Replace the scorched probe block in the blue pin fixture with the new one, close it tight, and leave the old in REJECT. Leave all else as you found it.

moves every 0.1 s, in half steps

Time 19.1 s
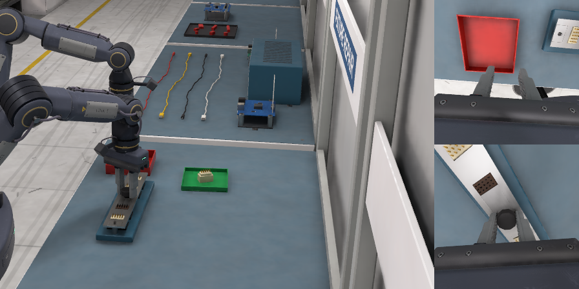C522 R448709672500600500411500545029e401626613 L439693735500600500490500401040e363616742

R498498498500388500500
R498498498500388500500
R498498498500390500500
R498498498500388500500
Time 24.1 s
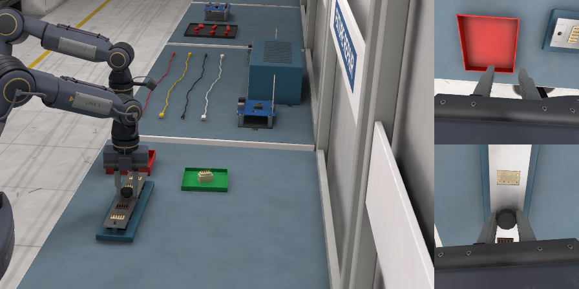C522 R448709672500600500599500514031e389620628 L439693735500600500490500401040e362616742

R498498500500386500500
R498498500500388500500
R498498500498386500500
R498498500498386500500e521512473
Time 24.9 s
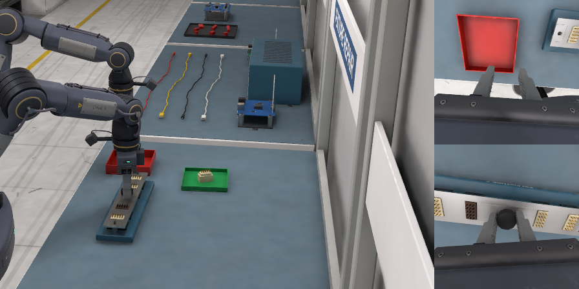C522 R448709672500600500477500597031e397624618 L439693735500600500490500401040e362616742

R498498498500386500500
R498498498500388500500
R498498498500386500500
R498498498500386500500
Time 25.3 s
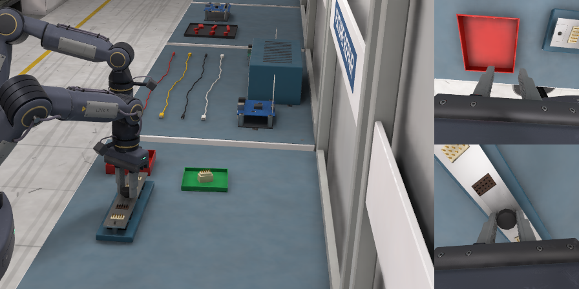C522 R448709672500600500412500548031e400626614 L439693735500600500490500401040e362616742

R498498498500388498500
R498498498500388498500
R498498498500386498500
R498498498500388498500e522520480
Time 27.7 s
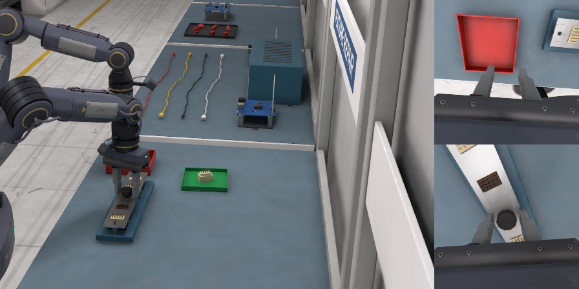C522 R448709672500600500415500552042e401627613 L439693735500600500490500401040e362616742

R498498500500610500500
R498498498500608500500
R498498498500610500500
R498498500500610500500
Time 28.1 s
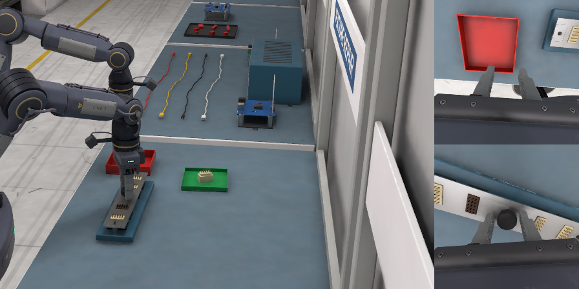C522 R448709672500600500478500598042e397624617 L439693735500600500490500401040e362616742

R498498500500610500500e491492517
R498500500500612500500
R498500498500610500500
R498500498500610500500
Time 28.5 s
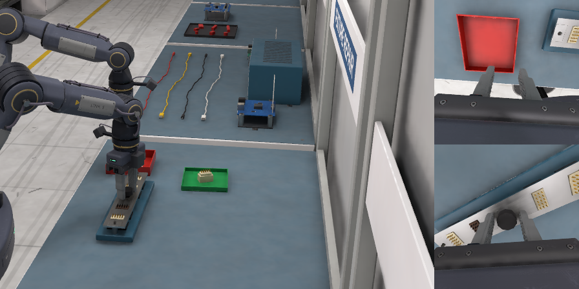C522 R448709672500600500556500583042e394622621 L439693735500600500490500401040e362616742

R498498500500610498500
R498498500500610498500
R498498498500608500500
R498498498502608500500
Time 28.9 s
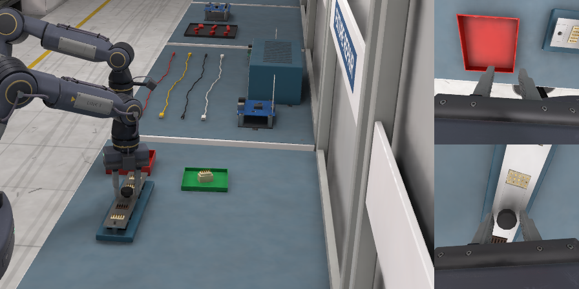C522 R448709672500600500599500515042e391620627 L439693735500600500490500401040e362616742

R498498500500610500500
R498498500500602500460
R498500500500570500500
R498500498500538498500
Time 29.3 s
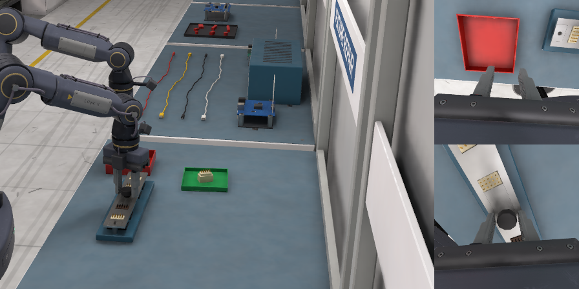C522 R448709672500600500589500455031e388619631 L439693735500600500490500401040e362616742

R498498498500514500500
R498498498500504500500
hold
hold
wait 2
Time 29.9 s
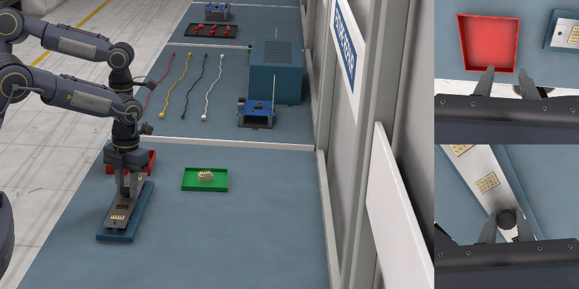C522 R448709672500600500588500452029e387619632 L439693735500600500490500401040e362616742

R498498498500454500500
R498498498500408500500
R498498498500390500500e520508469
R498498498500390500500
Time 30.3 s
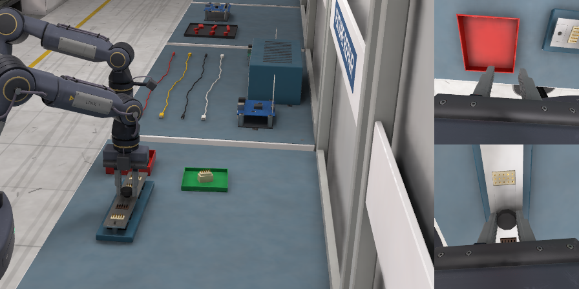C522 R448709672500600500600500502029e390620628 L439693735500600500490500401040e362616742

R498498498500386500500
R498498498500386500500
R498498498500386500500
R498498498500386500500
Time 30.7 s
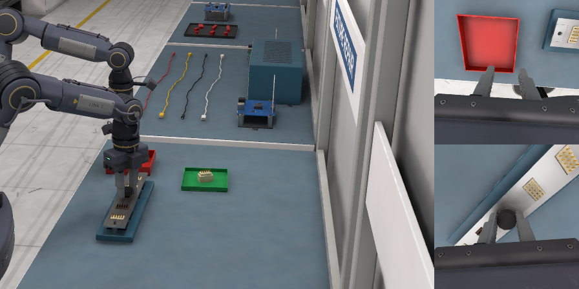C522 R448709672500600500564500576029e393622623 L439693735500600500490500401040e362616742

R498498498500388500500
R498498498500388500500
R498498498500388500500
R498498498500388500500
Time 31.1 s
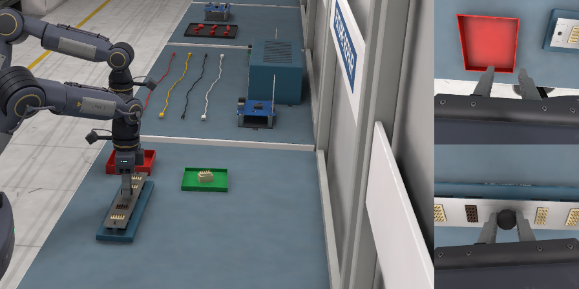C522 R448709672500600500488500599029e397623618 L439693735500600500490500401040e362616742

R498498498500386500500
R498498498500386500500e521516475
R498498498500388500500
R498498498500388500500
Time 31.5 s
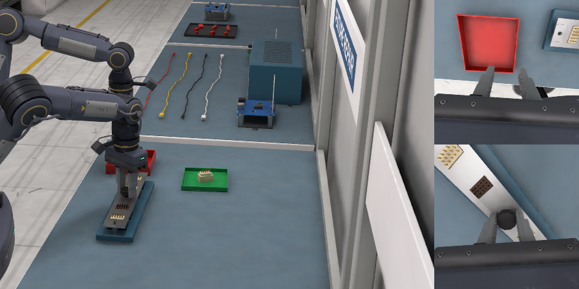C522 R448709672500600500418500557029e400626613 L439693735500600500490500401040e362616742

R498498500500390500500
R498498500500386500500
R498498498500386500500
R498498498500386500500
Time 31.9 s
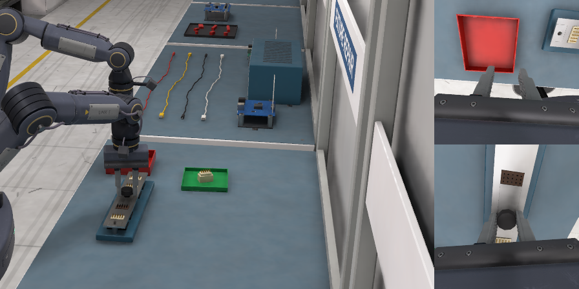C522 R448709672500600500402500478029e404630610 L439693735500600500490500401040e362616742

R498498498500388500500
R498498498500390500500e522524482
R498498498500388500500
R498498498500388500500
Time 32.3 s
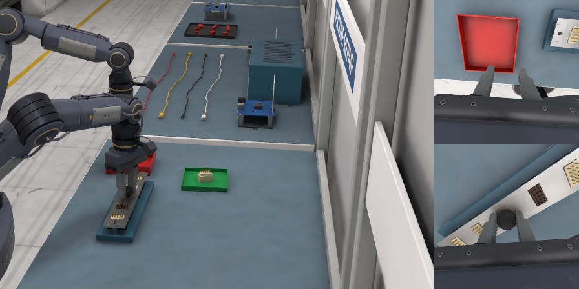C522 R448709672500600500451500413029e408634606 L439693735500600500490500401040e362616742

R498498500500388500500
R498498500500394500512
R498498498500440500500
R498498498500496500500
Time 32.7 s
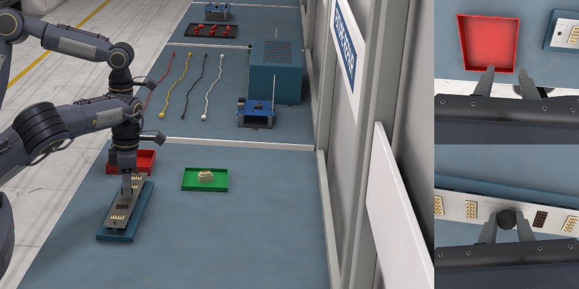C522 R448709672500600500515500401033e410637604 L439693735500600500490500401040e362616742

R498498500500552500500
R498500502500590500500
R498500500500606500500e488484512
R498498500500610500500
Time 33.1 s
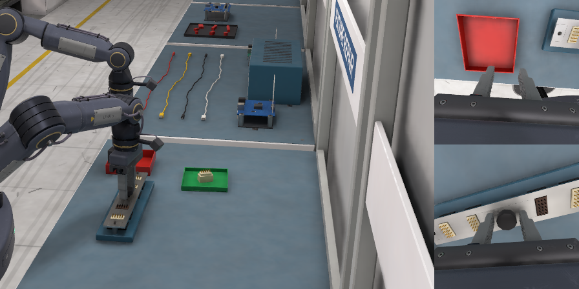C522 R448709672500600500462500408041e408634606 L439693735500600500490500401040e362616742

R496498499500610500500
R498498500500608500500
R498498500500610500500
R498498500500610500500
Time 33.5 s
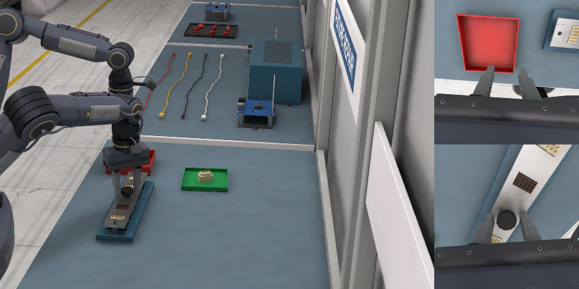C522 R448709672500600500406500465041e404630609 L439693735500600500490500401040e362616742

R498498500500608500500
R498498498500612500500
R498498500500608500500e489490514
R498500500500610500500
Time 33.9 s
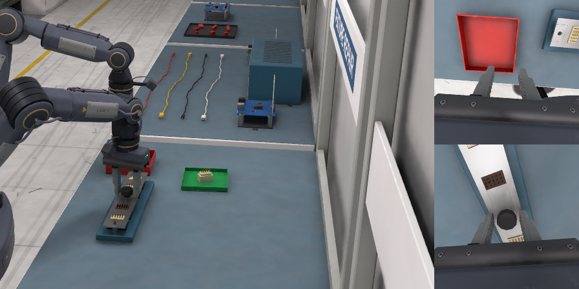C522 R448708672500600500409500542041e401627613 L439693735500600500490500401040e362616742

R498500498500612500500
R498498498500612500500
R498498500500610500500
R498498500500608500500
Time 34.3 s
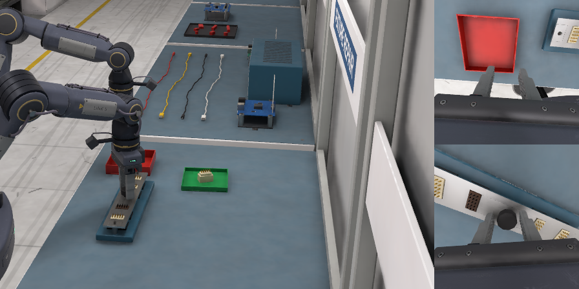C522 R448709672500600500470500595041e398624617 L439693735500600500490500401040e362616742

R498498500500608500500
R498498500500610500500
R498498500500612500500
R498498498500610500500
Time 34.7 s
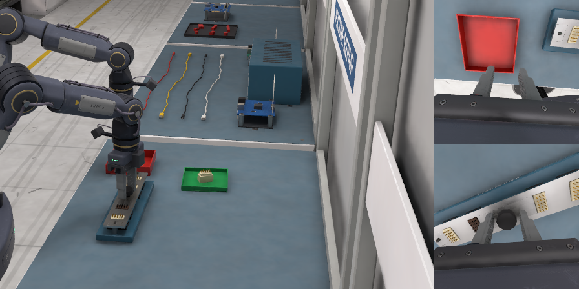C522 R448709672500600500548500588041e394622622 L439693735500600500490500401040e362616742

R498498498500608498500
R498500500500610498500e489494518
R498500500500612500500
R498500498500608500500
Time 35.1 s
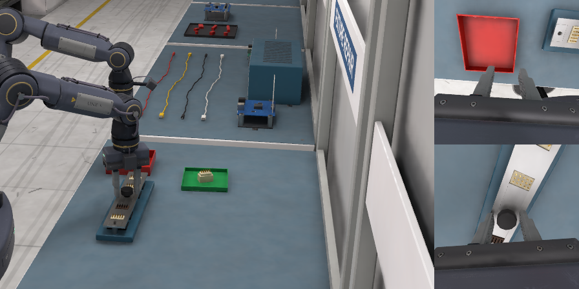C522 R448709672500600500597500526041e391620626 L439693735500600500490500401040e362616742

R498498500500610500500
R498498500500604500460
R498498500500572500500
R498498500500538500500
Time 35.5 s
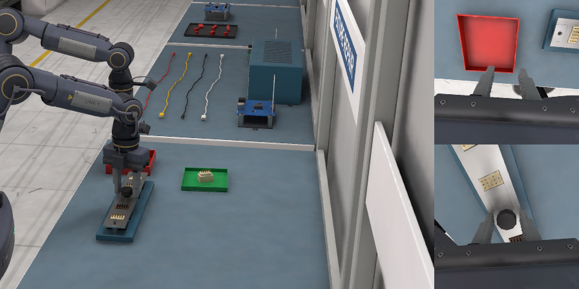C522 R448709672500600500591500458036e388619631 L439693735500600500490500401040e362616742

R498498498500514498500
hold
R498498498500500500500
hold
hold
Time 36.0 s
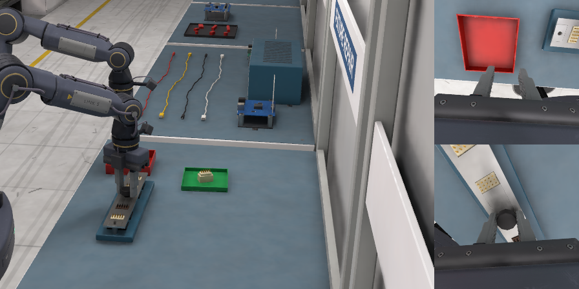C522 R448709672500600500588500452031e388619631 L439693735500600500490500401040e362616742

hold
R498498498500454500500
R498498498500408500500
R498498498500388500500
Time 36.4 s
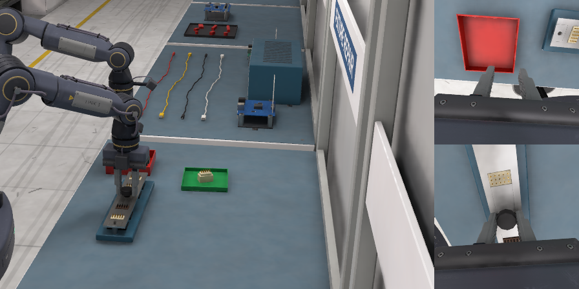C522 R448708672500600500600500493031e389620629 L439693735500600500490500401040e362616742

R498498498500388500500
R498498498500388500500
R498498498500386500500
R498498498500386500500
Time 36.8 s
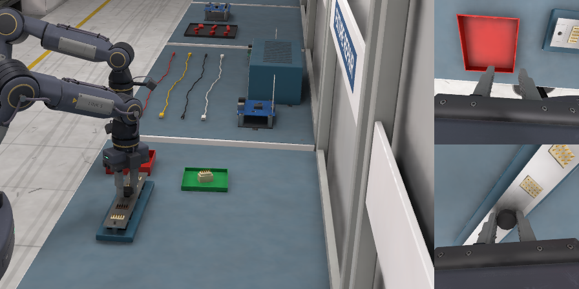C522 R448708672500600500572500569031e392621624 L439693735500600500490500401040e362616742

R498498498500388500500e521512473
R498498498500388500500
R498498498500388500500
R498498498500386500500
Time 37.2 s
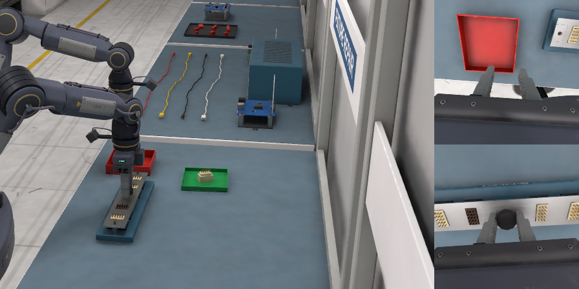C522 R448708672500600500498500600031e396623619 L439693735500600500490500401040e362616742

R498498498500388500500
R498498498500386500500
R498498498500386500500
R498498500500386500500
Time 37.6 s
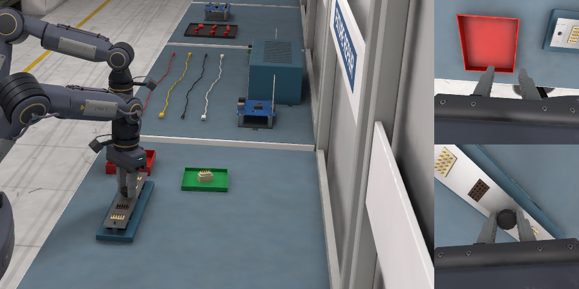C522 R448708672500600500425500566031e399625615 L439693735500600500490500401040e362616742

R498498500500386500500
R498498500500384500500
R498498500500388500500e522520480
R498498498500386500500
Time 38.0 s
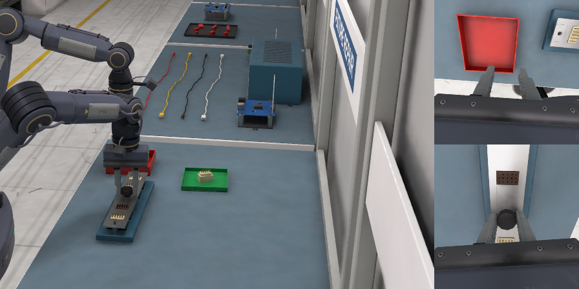C522 R448708672500600500401500488031e403629611 L439693735500600500490500401040e362616742

R498498498500386500500
R498498500500388500500
R498498500500388500500
R498498500500386500500
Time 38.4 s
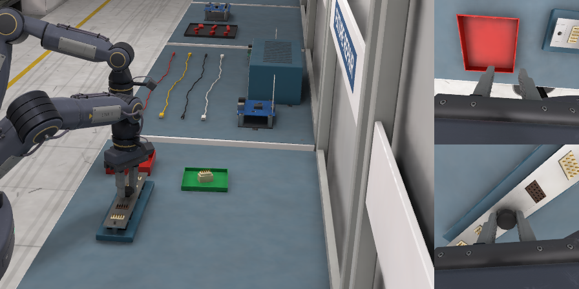C522 R448708672500600500441500419031e407633607 L439693735500600500490500401040e362616742

R498498500500388500500
R498498500500386500500e520526481
R498500498500394500511
R498500498500440500500
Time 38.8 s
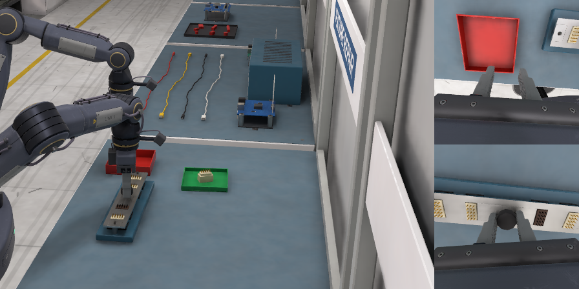C522 R448708672500600500514500401031e411637604 L439693735500600500490500401040e362616742

R498500498500496500500
R498500500500552500500
R498500500500590500500
R498498500500606500500
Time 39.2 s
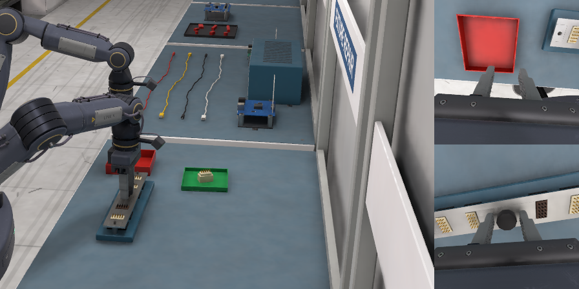C522 R448709672500600500471500404042e409636605 L439693735500600500490500401040e362616742

R498498500500610500500
R498498498500610500500
R498498498500610498500e486484512
R498498500500608498500
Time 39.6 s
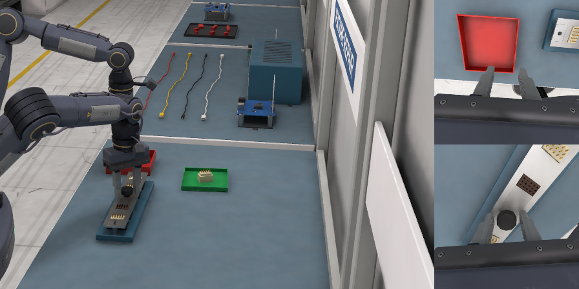C522 R448708671500600500410500455042e405631608 L439693735500600500490500401040e362616742

R498498500500610500500
R498498500500610500500
R498498500500610500500
R498498500500608500500
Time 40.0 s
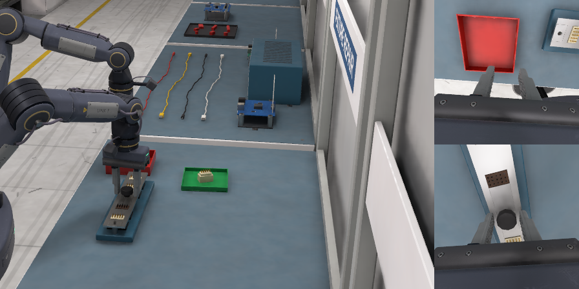C522 R448708672500600500406500534042e402628612 L439693735500600500490500401040e362616742

R498498500502610500500
R498498500502610500500
R498498498500610500500
R498498498500610500500
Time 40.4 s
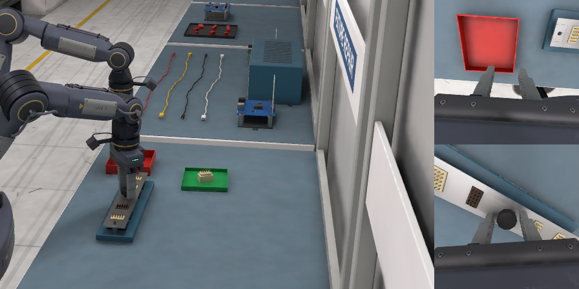C522 R448708672500600500459500591042e398624616 L439693735500600500490500401040e362616742

R498500500500608500500e489492516
R498500500500612500500
R498500500500610500500
R498498500500610500500
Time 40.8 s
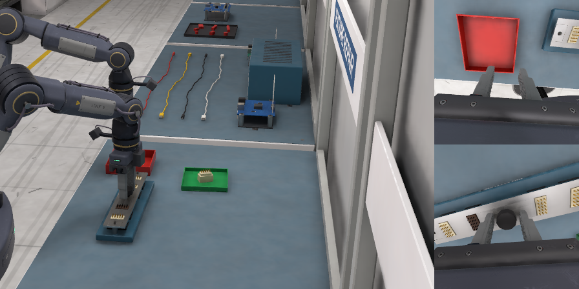C522 R448708672500600500538500593042e395622620 L439693735500600500490500401040e362616742

R498498498500610500500
R498498498500612500500
R498498498500610500500
R498498500500610498500
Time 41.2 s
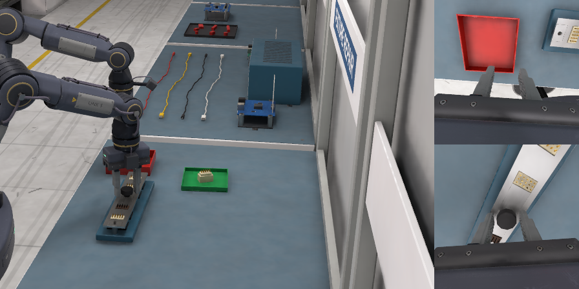C522 R448708672500600500593500536042e392621625 L439693735500600500490500401040e362616742

R498500500500610498500
R496500499500610500500
R498498498500602500460e491498519
R500498498500572500460
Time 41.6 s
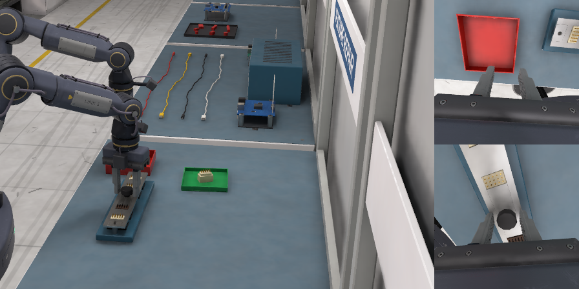C522 R448708672500600500592500461042e388619630 L439693735500600500490500401040e362616742

R498498498500538500460
R498498500500514500500
R498498500500504498464
hold
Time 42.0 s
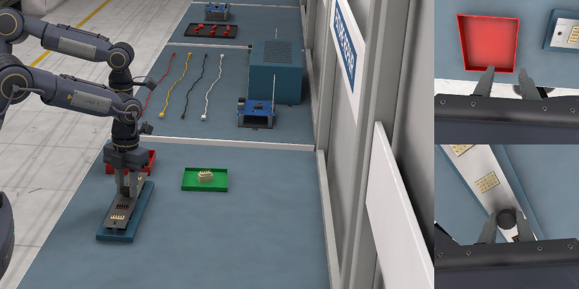C522 R448708672500600500587500451029e388619631 L439693735500600500490500401040e362616742

hold
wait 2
R498498500500456500500
R498496500500412500500
R498496500500392500500
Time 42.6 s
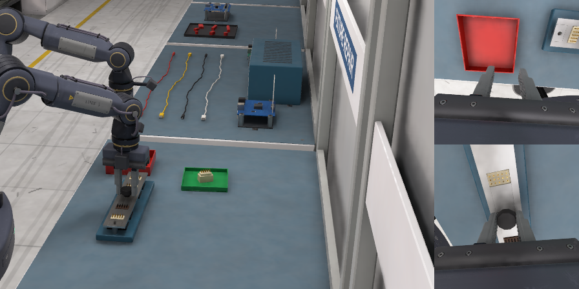C522 R448708672500600500600500491029e389620629 L439693735500600500490500401040e362616742

R498496500500390500500
R498496500500394500500
R498496500500392500500
R498496500500392500500
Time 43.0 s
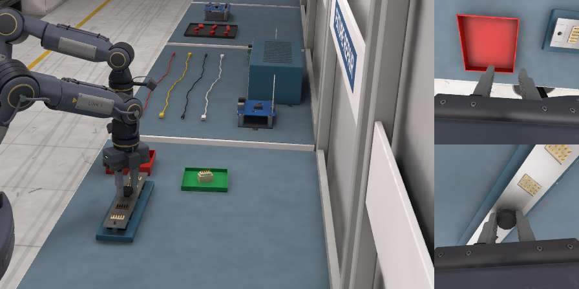C522 R448708672500600500577500564029e392621624 L439693735500600500490500401040e362616742

R498496500500394500500
R498496500500392500500
R498496500500392500500
R498496500500392500500
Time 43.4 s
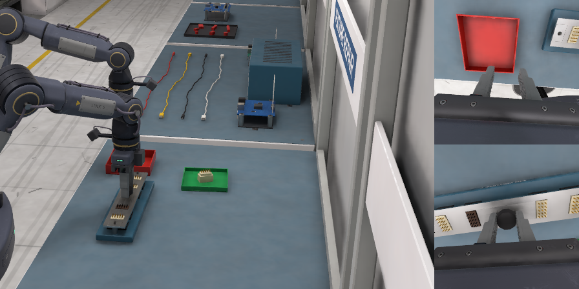C522 R448708672500600500508500600029e395623620 L439693735500600500490500401040e362616742

R498496500500394500500e521514475
R498496498500392500500
R498496498500392500500
R498496498500396500500
